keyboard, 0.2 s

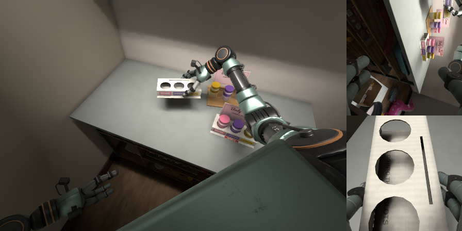R 59 529 570, -70 72 0, 1 0 100, 90, tips 0 -56 146, 12 51 147, -12 51 147. L -214 545 113, 69 47 55, 40 -88 24, 100, tips 0 59 145, 12 -58 147, -12 -58 147. Base. Camera 1464, 0 81 59, 100 0 0

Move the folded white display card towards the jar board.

R> d1 f43 s1 x15
